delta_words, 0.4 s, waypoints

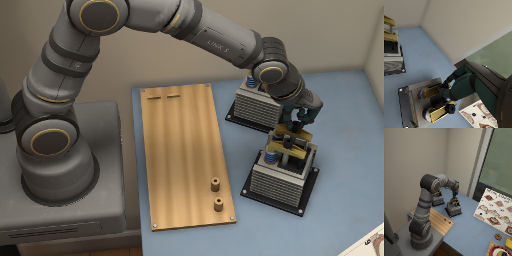R 207 904 767, -13 99 -1, 98 13 18, 5, tips 12 27 104, 13 52 106, 5 38 53. Base. Camera 1071, 0 77 64, 100 0 0

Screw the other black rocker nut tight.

R left 1 tipnear 1 cw 54 close 5t501513496i502485495m500499501 B500500500
